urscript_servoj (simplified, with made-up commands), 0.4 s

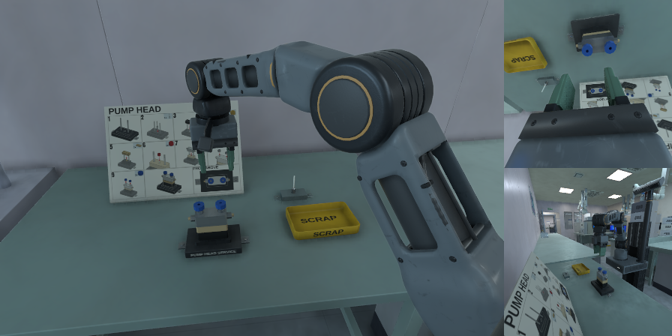R joints -36 31 70 0 79 29, 492 311 233, 0 0 -100, -12 99 0, 50. Torso joints 456. Base. Camera -86 253 544, 87 -3 -49, -5 -100 -2
servoj([-0.6244, 0.5486, 1.2182, -0.0007, 1.3707, 0.5063])
rq_move(119)
set_torso([0.456])
set_base([0.000, 0.000, 0.0000])

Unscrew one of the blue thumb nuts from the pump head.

servoj([-0.6257, 0.5503, 1.2744, 0.0003, 1.3081, 1.1490])
rq_move(149)
